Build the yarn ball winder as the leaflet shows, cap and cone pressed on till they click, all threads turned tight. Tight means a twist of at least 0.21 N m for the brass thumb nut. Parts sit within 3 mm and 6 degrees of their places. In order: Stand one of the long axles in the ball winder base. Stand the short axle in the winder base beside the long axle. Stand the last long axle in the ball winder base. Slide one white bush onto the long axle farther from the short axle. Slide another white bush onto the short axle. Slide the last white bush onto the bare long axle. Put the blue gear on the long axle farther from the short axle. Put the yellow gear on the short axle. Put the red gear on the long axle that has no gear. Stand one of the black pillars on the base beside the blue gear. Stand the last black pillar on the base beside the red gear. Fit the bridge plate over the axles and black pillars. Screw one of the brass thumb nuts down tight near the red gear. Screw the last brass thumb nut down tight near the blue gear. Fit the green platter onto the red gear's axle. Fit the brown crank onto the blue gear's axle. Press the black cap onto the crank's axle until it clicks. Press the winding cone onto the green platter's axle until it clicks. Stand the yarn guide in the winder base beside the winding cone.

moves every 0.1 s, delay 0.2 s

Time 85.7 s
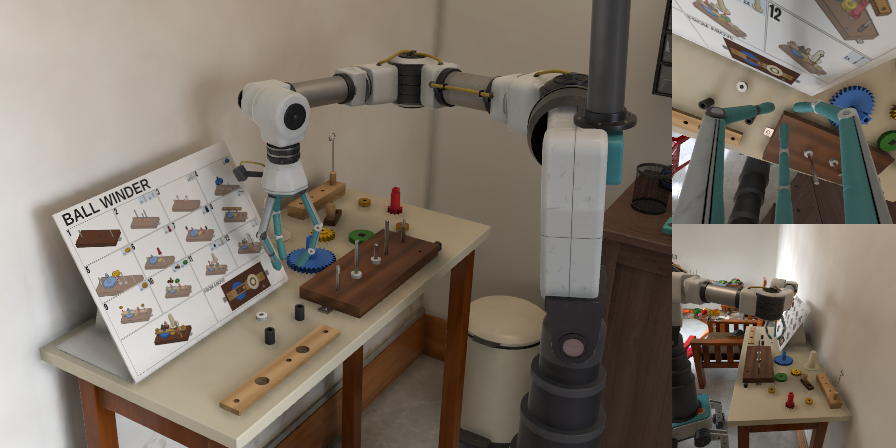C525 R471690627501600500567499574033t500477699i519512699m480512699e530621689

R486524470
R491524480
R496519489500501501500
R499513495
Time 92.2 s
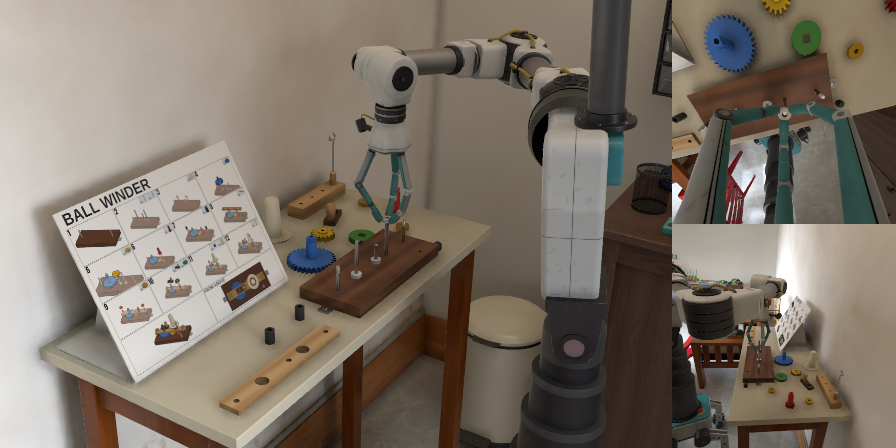C525 R523681664500600500598500518016t500486699i513507699m488507699e594615717

R501504499i491496497m508496497
R501510498
R501518498
R501523499
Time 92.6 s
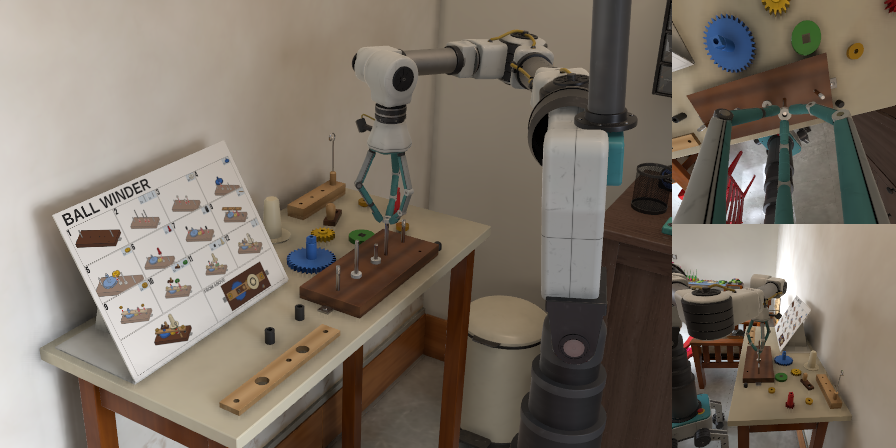C525 R523682664500600500598500518016t500487699i513508699m488508699e594615717

R500528499
R500531499
R501530499
R501525499
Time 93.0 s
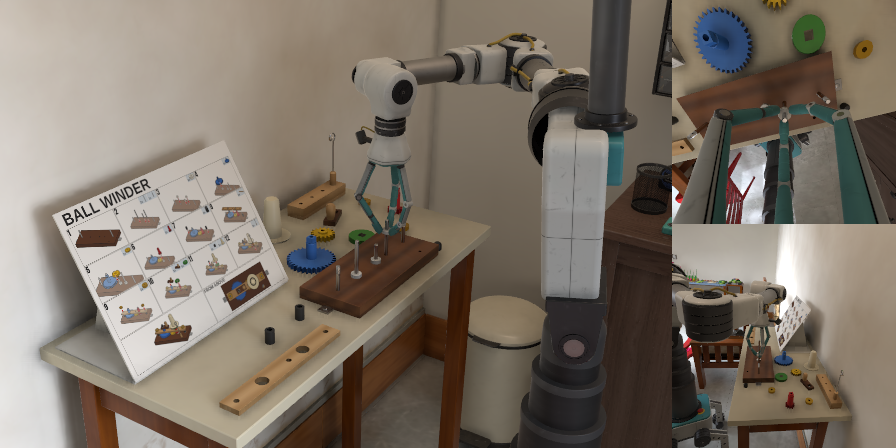C525 R523690664500600500598500518016t500487699i513508699m488507699e594617717

R501518499
R501512499t500504499i493496498m506498499
Rt500501499i498499499m502499499
R500503499t500499500i501500500m499500500
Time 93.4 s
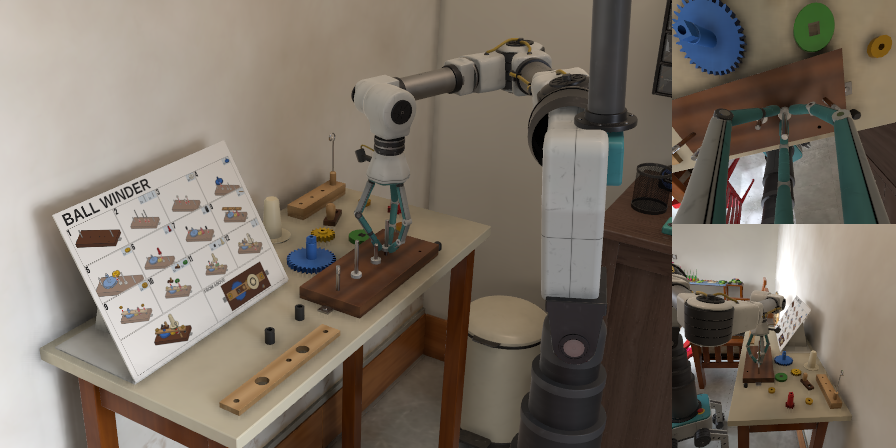C525 R523698664500600500598500518016t500487699i513508699m488507699e594619717

Rt500499500i501501500m499501500
Rt500498500i501501500m499501500
R501499498t500497500i502501500m498501500
Rt500495500i505503500m495503500
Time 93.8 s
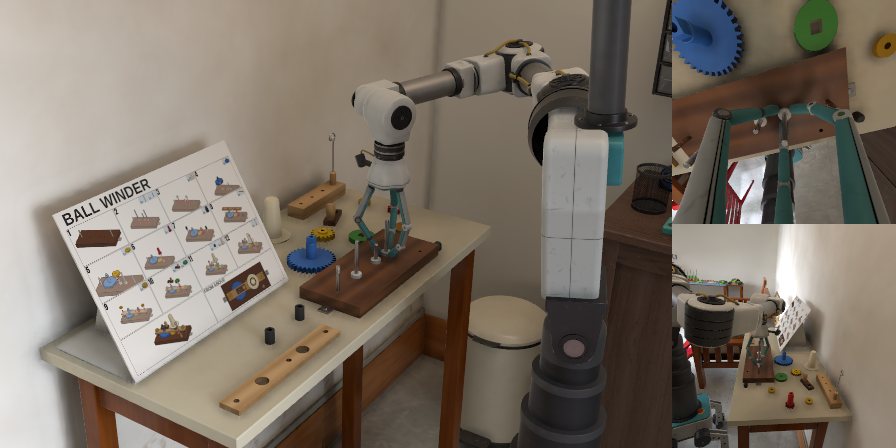C525 R523700664500600500598500518019t500485699i514508699m486508699e594619717

Rt500495500i506503500m494503500
Ri505503500m495503500
Ri503501501
Rt500499501i500500501m500500501
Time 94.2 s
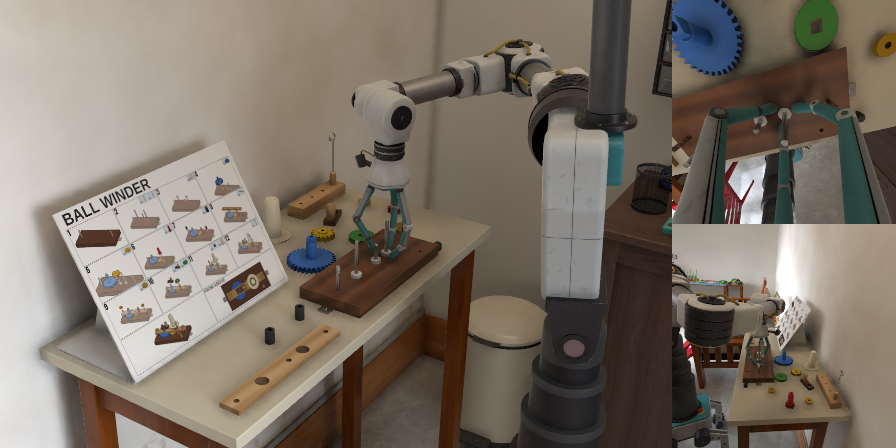C525 R523700664500600500598500518030t500479699i519511699m481511699e594619717

hold
R500499499m501499500
Rm501499500
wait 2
R499491499i500499500e502495500
R497481499t500499500i501500500m499501500e500492500
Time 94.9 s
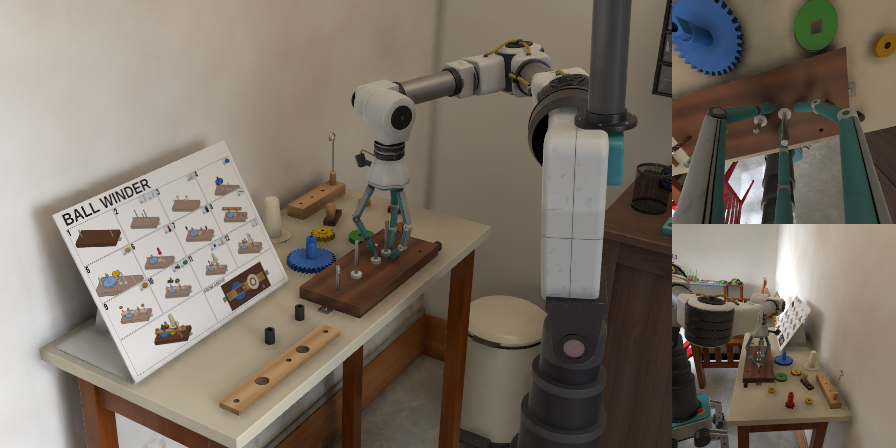C525 R523700664500600500598500518032t500478700i520512700m481511700e594619717

R490471499
R481467500
R466470501
R453476502
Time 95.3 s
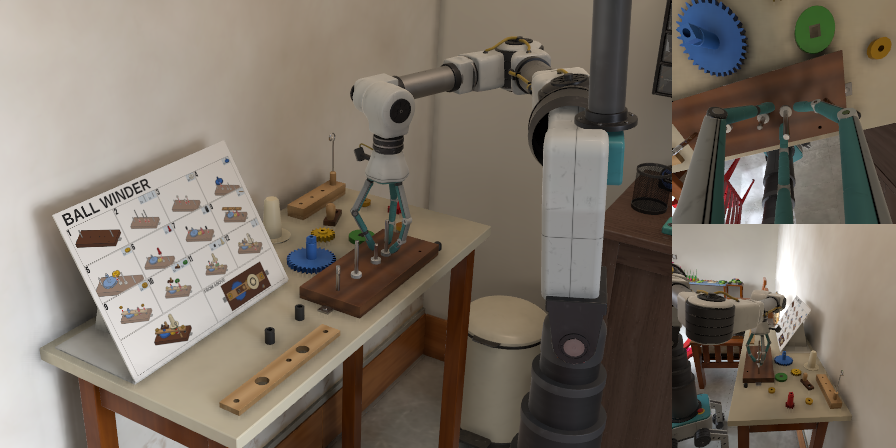C525 R521694664500600500598500518034t500477700i520512700m480512700e592617717

R444484502
R441492503
R444497503
R450501502
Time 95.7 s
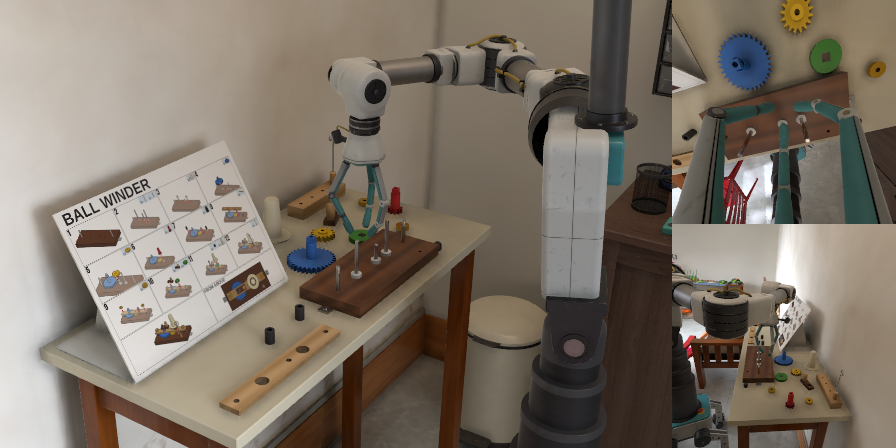C525 R506687665500600499598500518034t500477700i521512700m480512700e577617715

R460503501
R469505501e477501492
R479505500
R487505500
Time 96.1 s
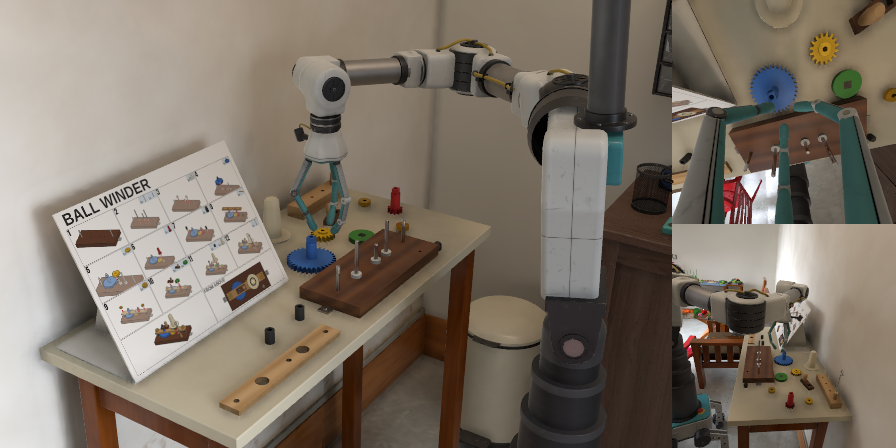C525 R490687666501600500598499518034t500477700i521512700m480512700e565619711

R494504499
hold
hold
hold
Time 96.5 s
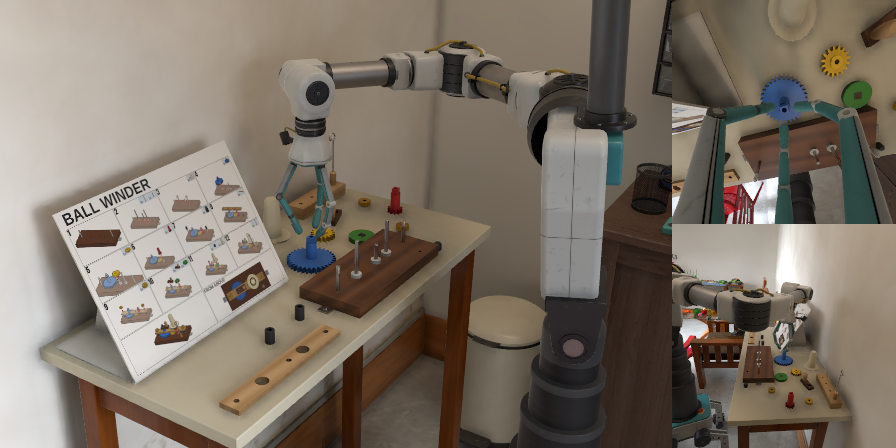C525 R485689667500600500598500518034t500477700i521512700m480512700e562619710

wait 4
R501502499
R501505499
R501511500
R501515500
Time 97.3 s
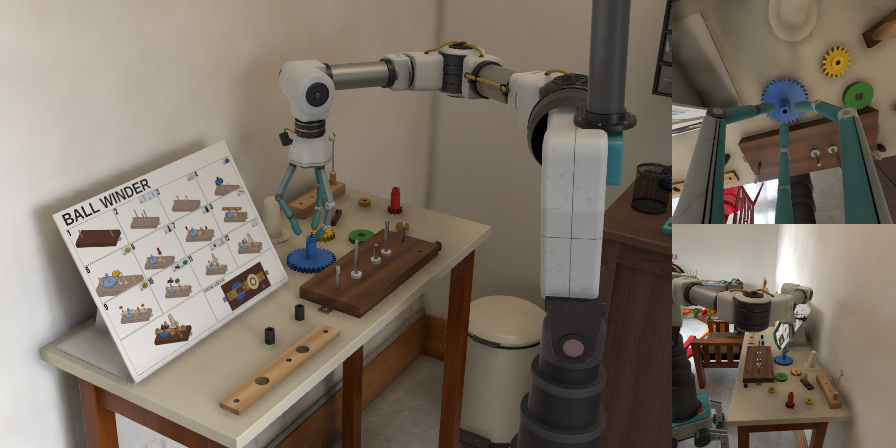C525 R485690667500600500598500518034t500477700i521512700m480512700e562619710

R501519499
R501521499500501500500
R501520498
R501517499t500504500i497498500m503498500
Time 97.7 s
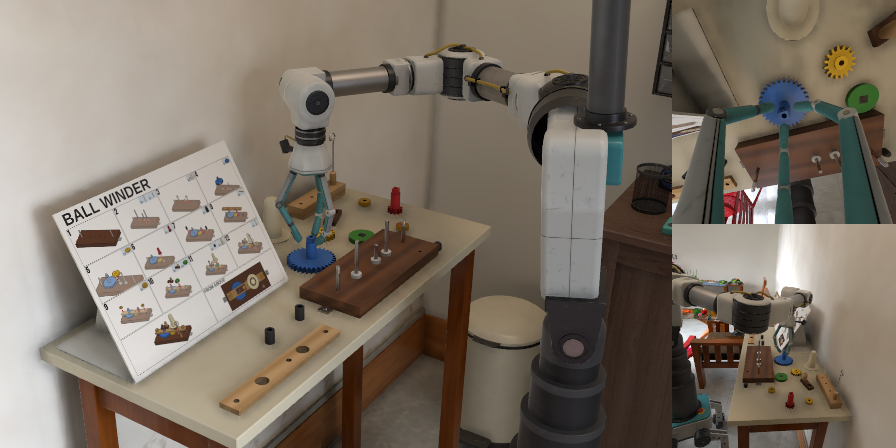C525 R485695667500600500598500518034t500477700i521512700m480512700e563621710

R501513498t500506500i495497500m505497500
R501509499t500506500i495497500
Rt500506500i495497500m505497500
R500501499t500506500i495497500m505497500
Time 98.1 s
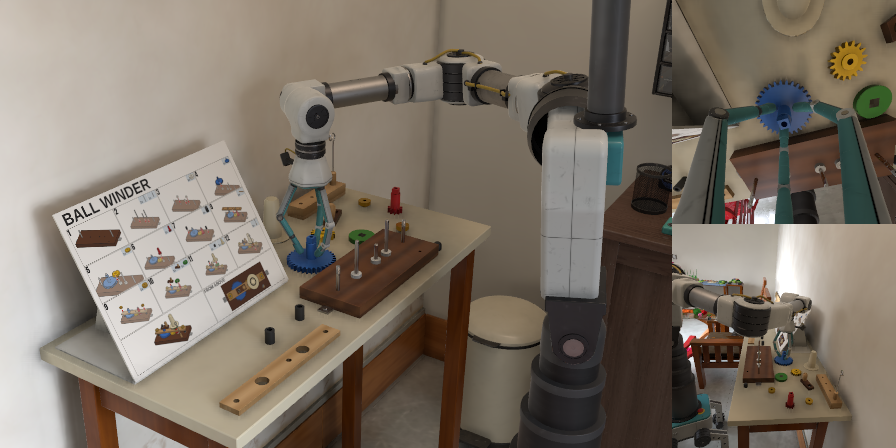C525 R485701667500600500598500517025t500482700i517510700m484510700e563623710

Rt500501500i495497500m505497500
Rt500503499i498499499m503498499
Rt500507498i493496497m508495497
Rt500511496i488493495m513492495
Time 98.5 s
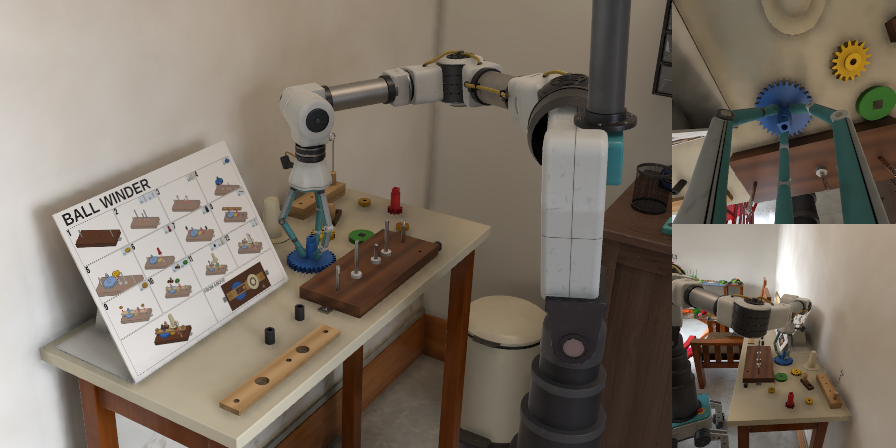C525 R485702667500600500598500517017t500486700i513507700m486508700e563624710

Rt500513495i485492494m515491493
Rt500512496
R501494498
R501486498m515490494
R501474498
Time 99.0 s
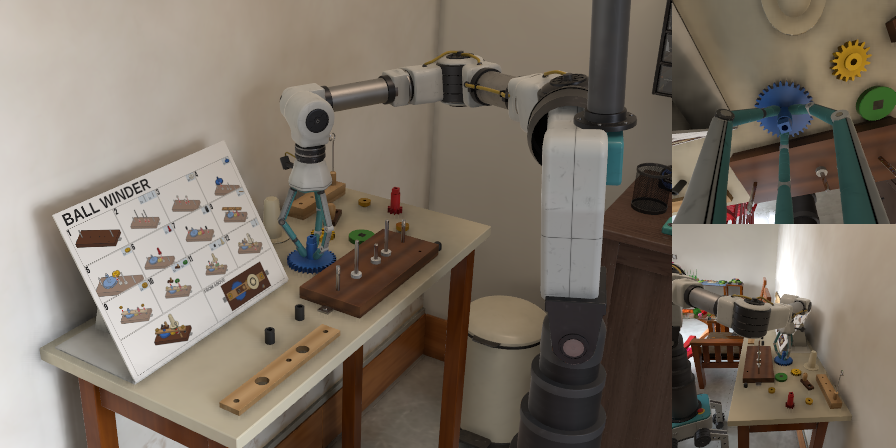C525 R485702667500600500598500517015t500487699i512507699m487509699e563624710

R502464498
R504456495
R509450490
R516448481
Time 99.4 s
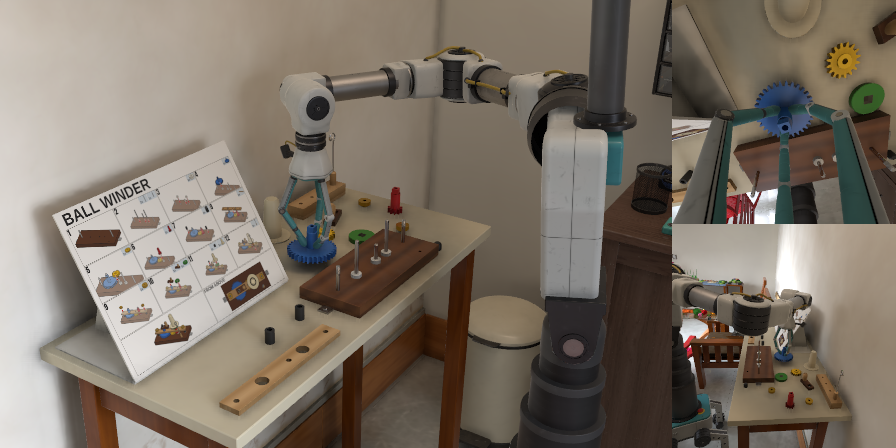C525 R485693667500600500598500517015t500487699i512507699m487508699e563620710

R525449470500501500500e503481502
R533458461500502500500
R537468457
R537480458500502499500
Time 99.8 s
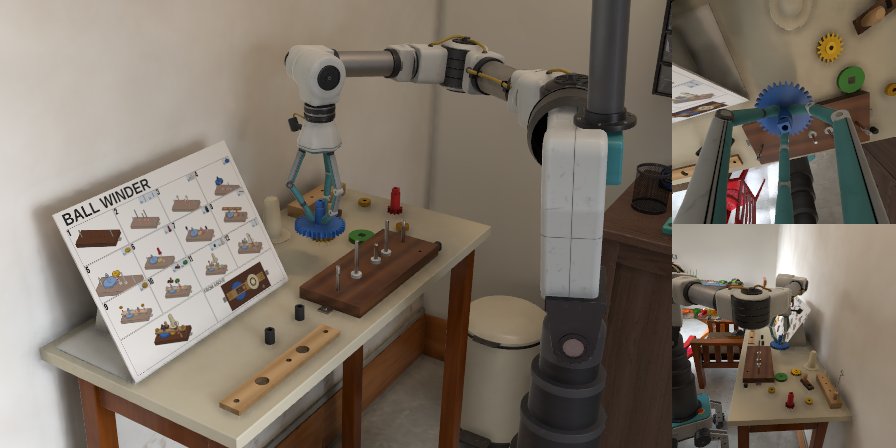C525 R492677659499600500599501517015t500487699i512507699m487508699e563615711

R534489461
R528497467500501499500
R523503473
R516508481t500510496i485493494
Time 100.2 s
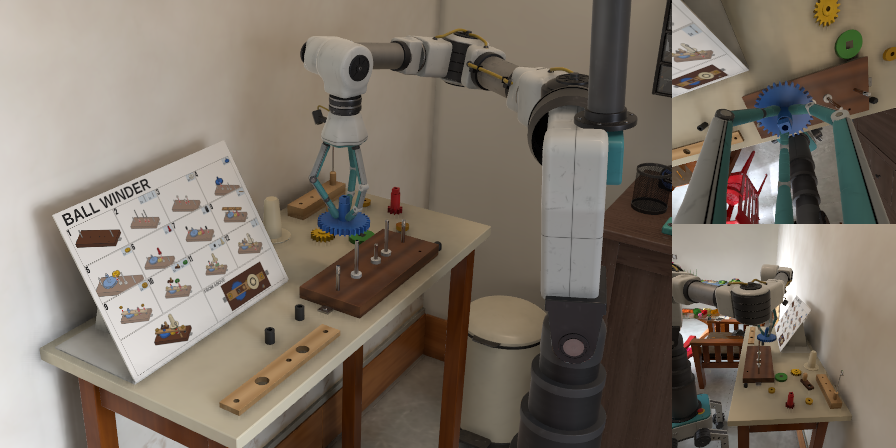C525 R503672646500600500599500515015t500487699i512507699m487508699e562613710

R510509488
R505507494
hold
R501501498
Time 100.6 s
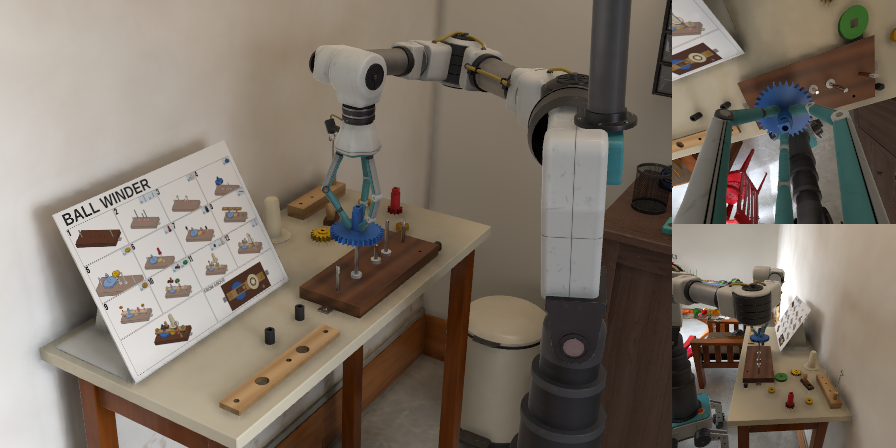C525 R507675641500600500599500515015t500487699i512507699m487508699e561614710

hold
hold
hold
hold
hold
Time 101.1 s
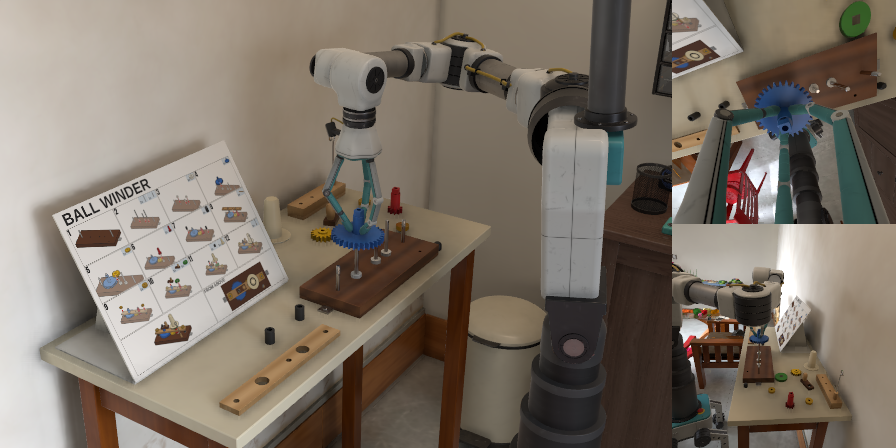C525 R507676641500600500599500515015t500487699i512507699m487508699e561615710

hold
R500499499500501500500
R499500499
R500501499500502500500
R500502499
R501503499
R501503499t500510498i485494495
hold
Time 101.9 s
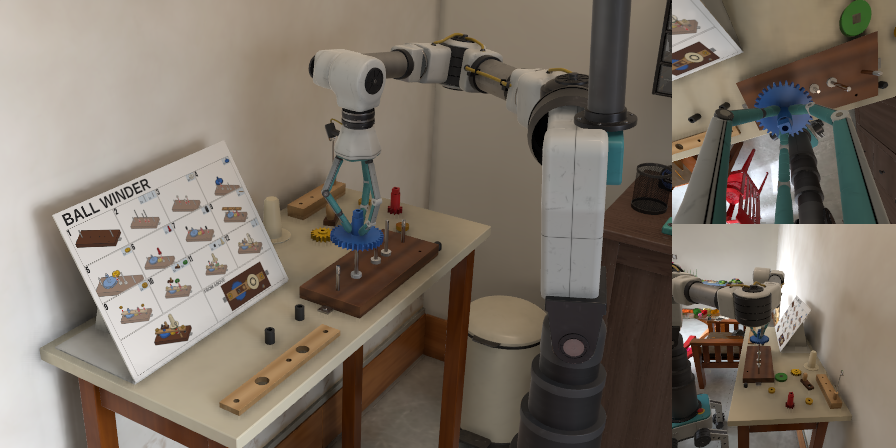C525 R507676641500600500599500513015t500487699i512507699m487508699e561615710

hold
hold
R500503499
R500508499
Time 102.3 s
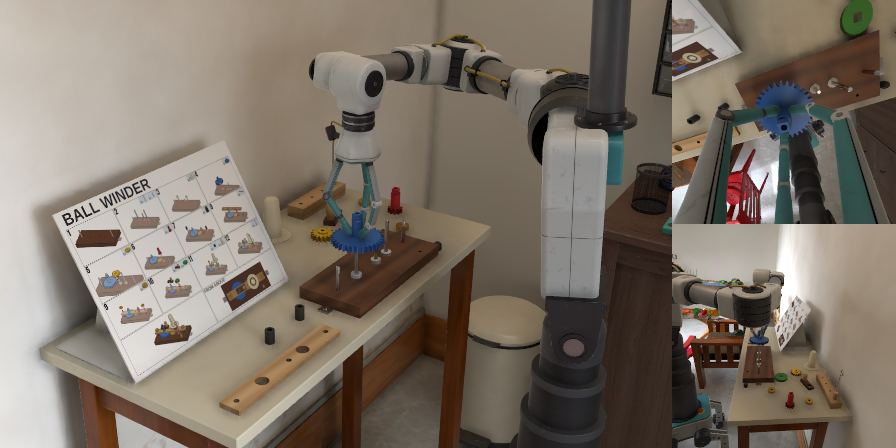C525 R507677641500600500599500513016t500487700i512507699m486508699e562616710

R500516499
R501521499500499500500
R501526499
R501527499
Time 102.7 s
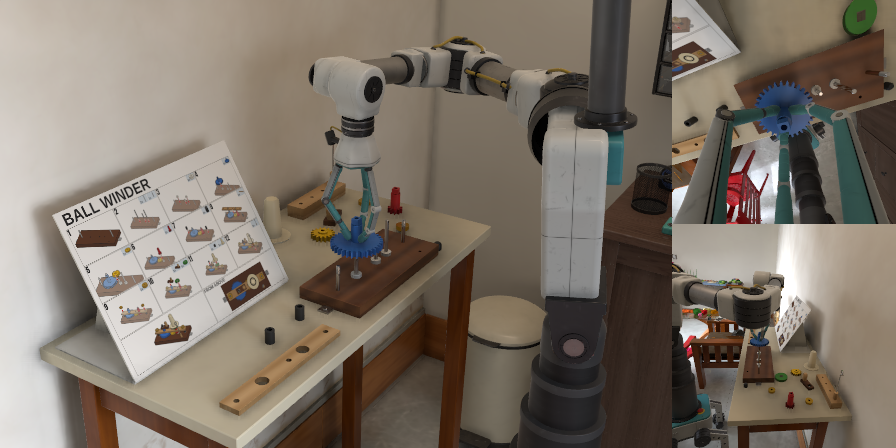C525 R507682641500600500599500513016t500487700i512507699m486508699e562617710

R501526499
R500522499e504505501
R500516499
R500510499t500508497i489495496m512493496
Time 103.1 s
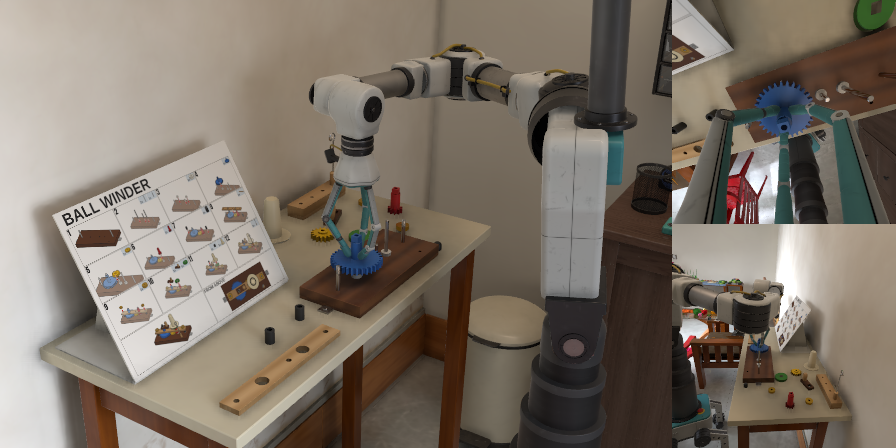C525 R507691641500600499599500514016t500487700i512507699m486508699e563621710

R501505499t500503499i496498499m504498499
Rt500499500i501500500m499500500
R501500498t500499500i501501500m499500500
Rt500498500i501501500m499500500
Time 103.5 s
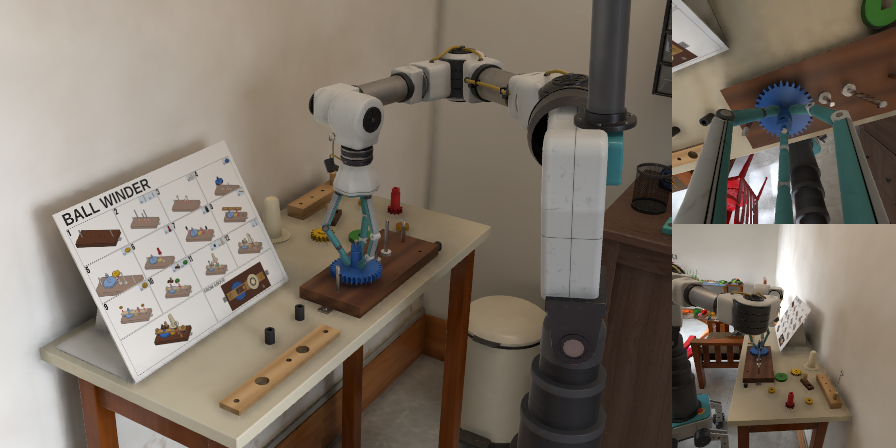C525 R507694642500600500599500514018t500486700i513508700m485509700e563621710

Rt500498500i502501500m498501500
Rt500493500i504502500m495503500
Rt500493500i505502500
Rm498501500
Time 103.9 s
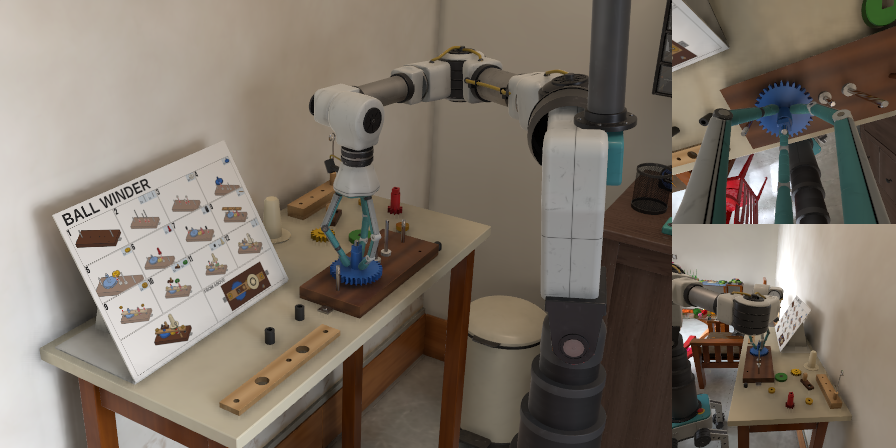C525 R507694641500600500599500514025t500482700i515510700m482510700e563621710

hold
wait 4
R501490499
R501480499
R500467499
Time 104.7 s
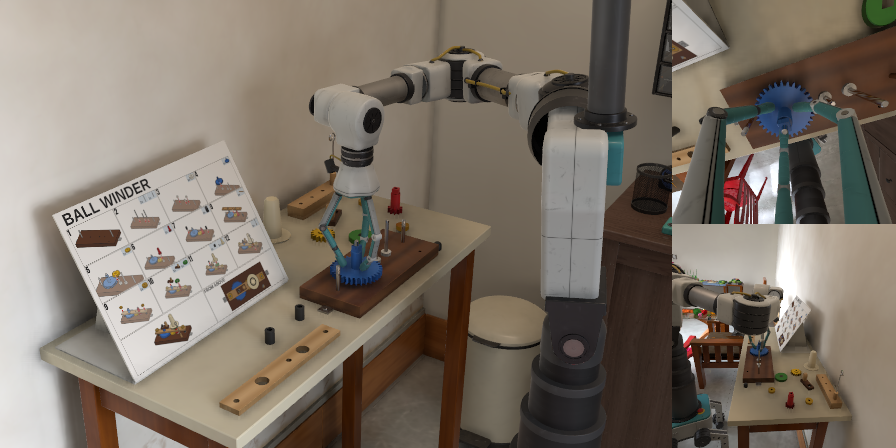C525 R507694641500600500599500514032t500477700i519511700m480512700e563621710

R501459500t500498500i502501500m499501500
R499450502t500493500i507504500m494503500
R498449508501502500500t500488500i511507500m489506500
R492467527501505500500t500487500i512507500m488507500
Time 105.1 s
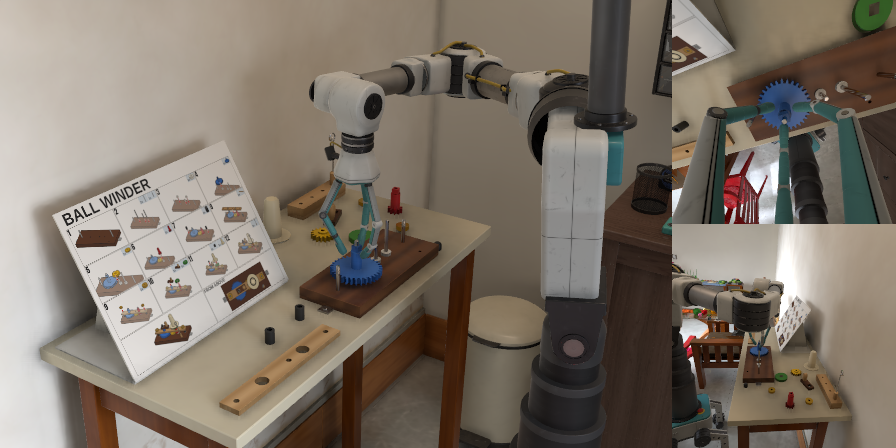C525 R507684642500600500599500514035t500476700i520512700m479512700e562617710

R487493546501509500500
R483516562500513500500
R482528568500516500500
R481533568500518500500e530506508
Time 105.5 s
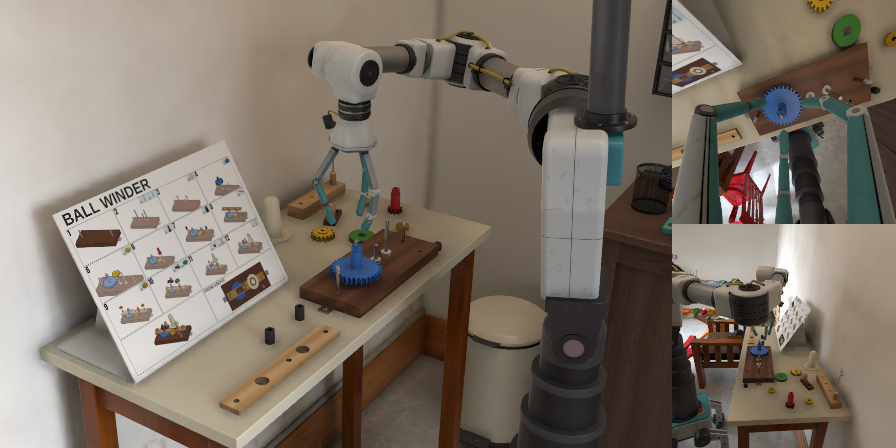C525 R504675651500600500600500507064t500462700i533519700m467519700e568615713

R481533567501518500500
R481531563501517501500
R483529558501515501500
R486526550501512501500
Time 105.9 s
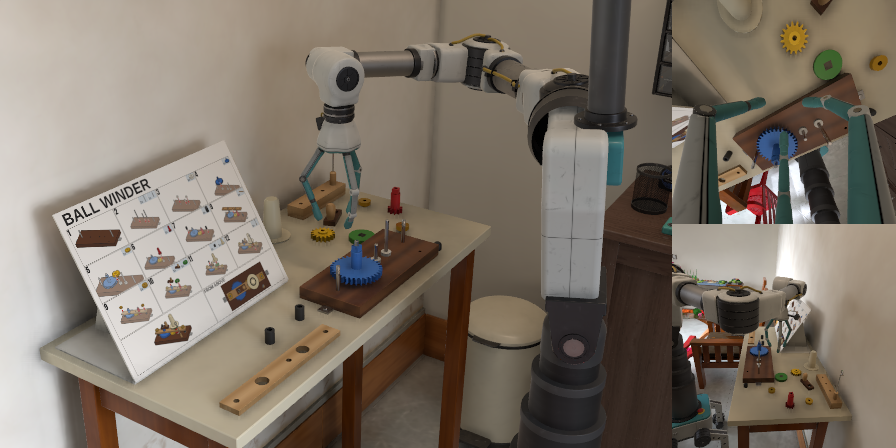C525 R497685674501600499599499488064t500461700i533519700m466519700e576617715

R488522543501510501500
R491519533501507500500
R494517525501505500500
R496515515
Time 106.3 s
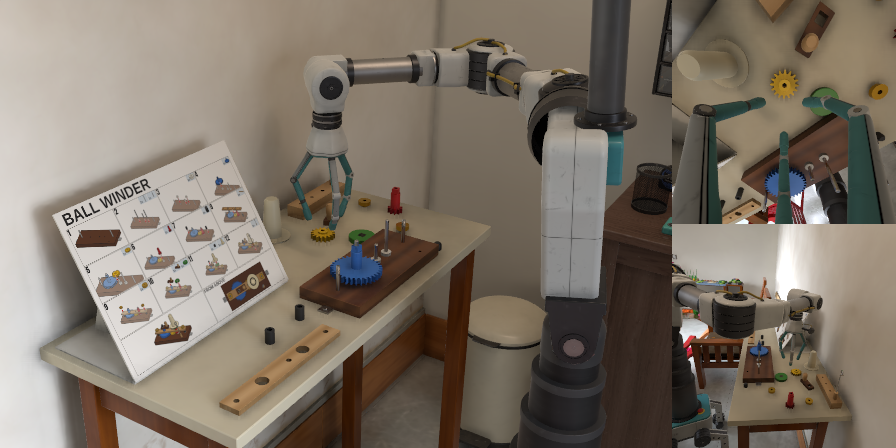C525 R492694691500600499596500474064t500461700i533519700m466519700e578619715

R498512508
hold
hold
hold
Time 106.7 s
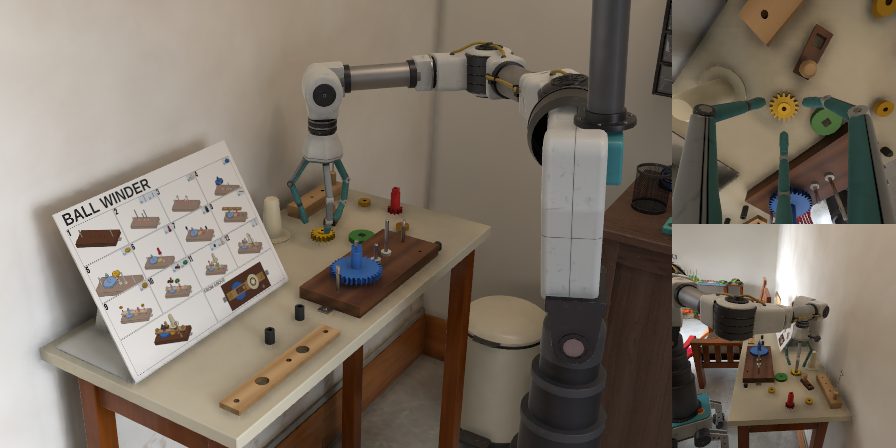C525 R491700697501600500596499471064t500461700i533519700m466519700e577621715

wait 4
R500502499
R500506499
R500510499
R501512499t500503500i497498500m503498500
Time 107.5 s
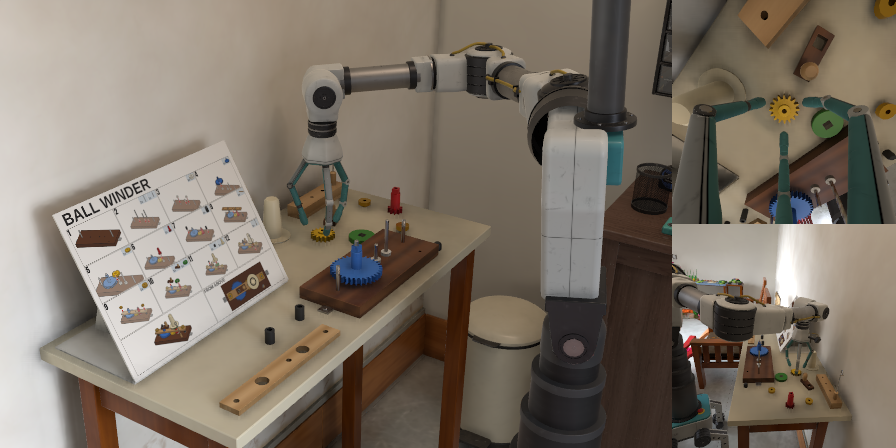C525 R490700697500600500596500471064t500461700i533519700m466519700e577621715

R501511499t500506500i495497500m505497500
R501508498m505497500
R500504498500500501500t500506500i495497500m505497500
Rt500506500i495497500m506497500
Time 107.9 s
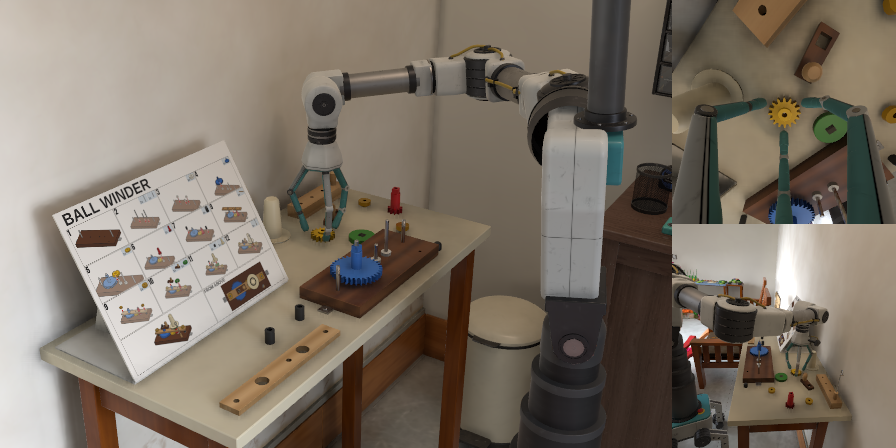C525 R490705697500600500596500471056t500466700i530517700m470517700e577622714

R501499499t500506500i495497500m506497500
Rt500503499i496498499m505497498
Rt500506498i490495497m510494496
Rt500508497i488494496m513492495
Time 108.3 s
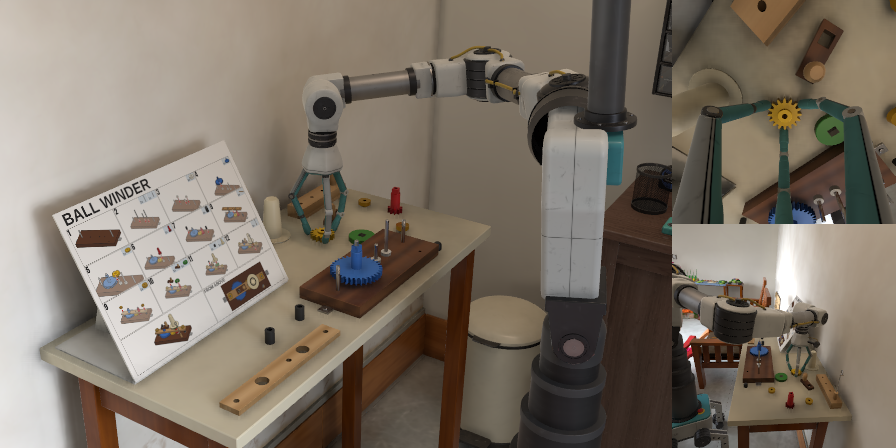C525 R490705697500600500596500471048t500471700i527515700m473516701e577622714

Ri489496497m513493497
Rt500506499i487496497m513495498
R501495496500499500500
R501489490500497500500m512496497
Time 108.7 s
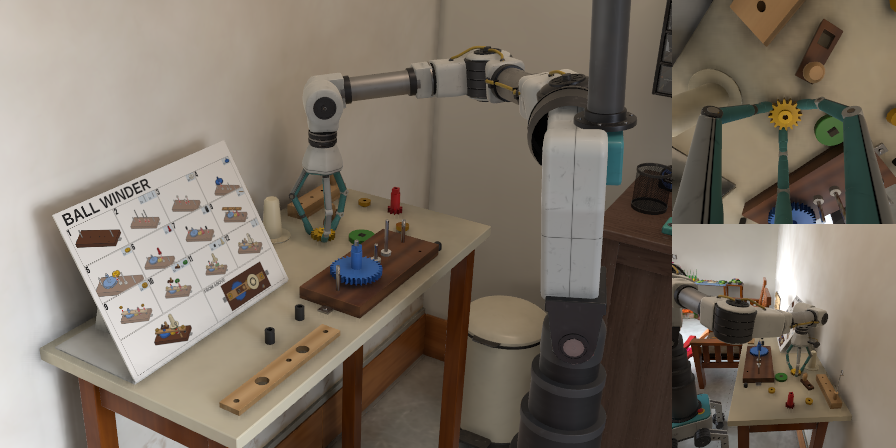C525 R490706697500600500596500471043t500474698i526514699m474513699e578622714

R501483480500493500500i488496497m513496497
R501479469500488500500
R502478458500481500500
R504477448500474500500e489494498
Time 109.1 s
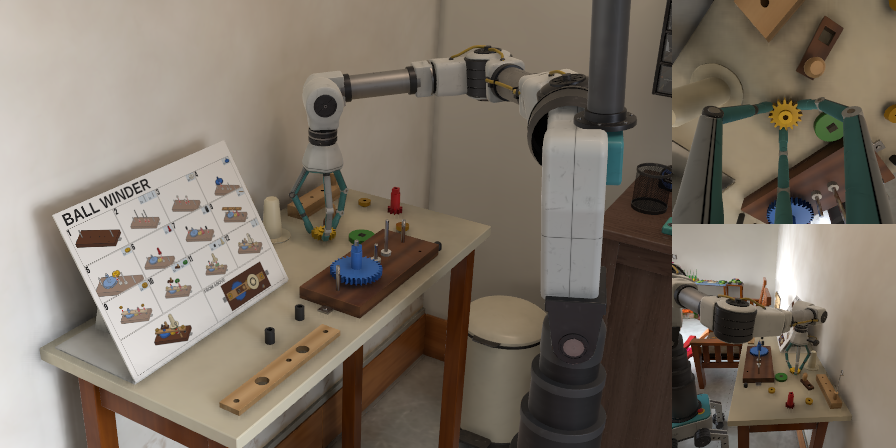C525 R491702693500600500597500475043t500475699i525514699m474514700e577621714

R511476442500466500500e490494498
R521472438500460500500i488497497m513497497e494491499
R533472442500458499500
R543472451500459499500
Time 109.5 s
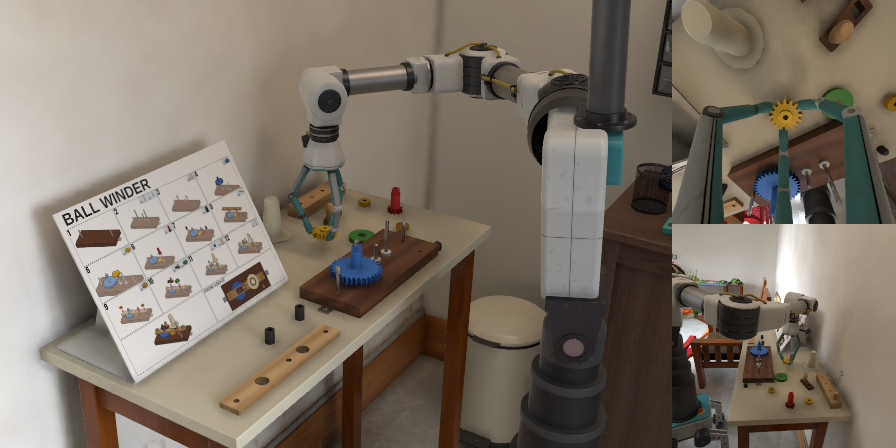C525 R492695677499600500600501505043t500475699i525514699m474514700e573619714

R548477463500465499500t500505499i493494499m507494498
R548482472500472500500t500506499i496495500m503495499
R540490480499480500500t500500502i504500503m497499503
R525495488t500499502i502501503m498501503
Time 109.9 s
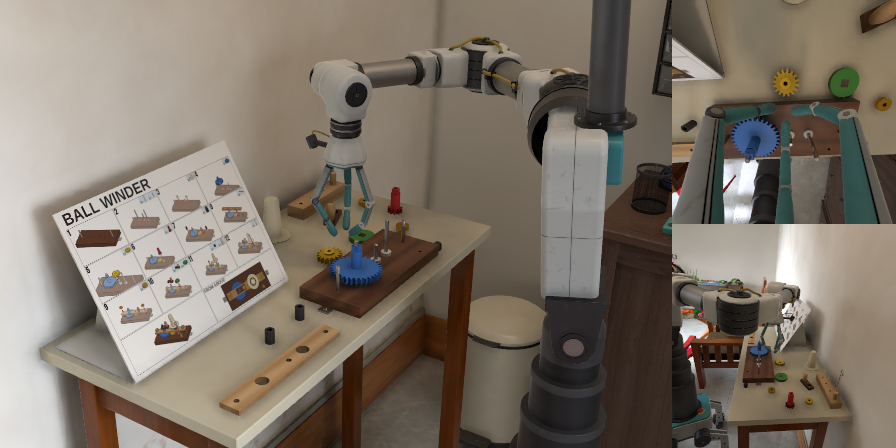C525 R506687661499600501588500548019t500482697i513508696m488508696e578617715

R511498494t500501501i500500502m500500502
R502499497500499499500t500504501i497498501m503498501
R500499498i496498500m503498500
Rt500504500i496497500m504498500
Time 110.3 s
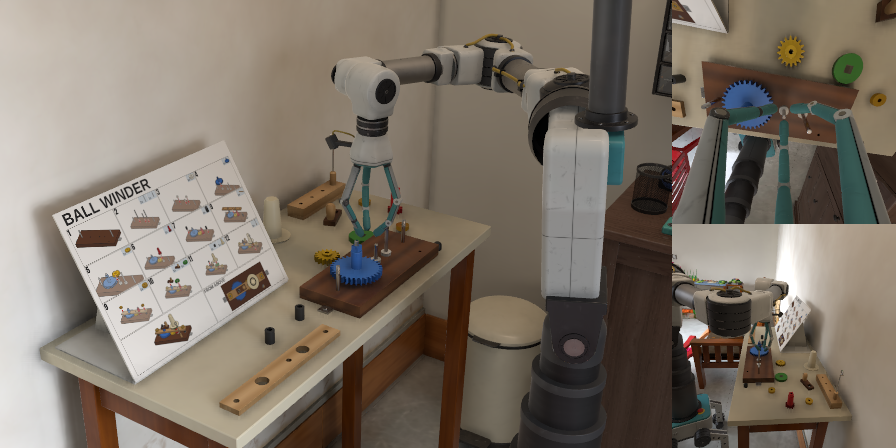C525 R514685658499600500580501560019t500483699i514508699m487508699e581616716

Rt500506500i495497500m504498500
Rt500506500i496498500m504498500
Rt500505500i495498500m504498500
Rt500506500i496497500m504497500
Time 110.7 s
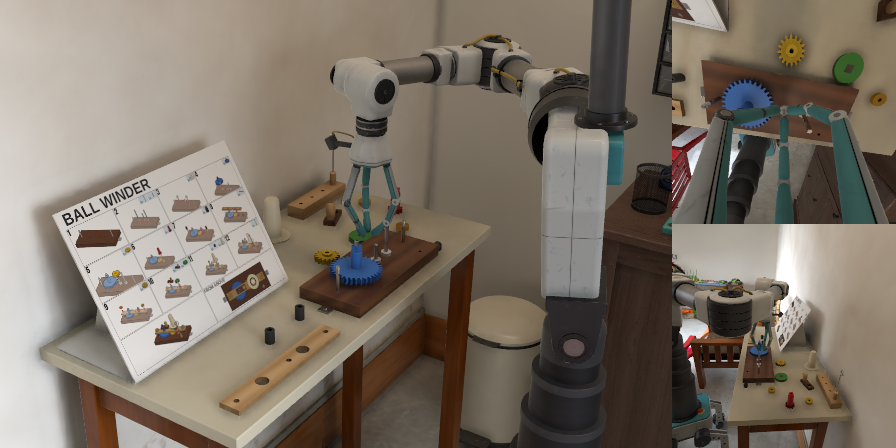C525 R514685658500600500580500560007t500490700i508505700m491505699e580617715

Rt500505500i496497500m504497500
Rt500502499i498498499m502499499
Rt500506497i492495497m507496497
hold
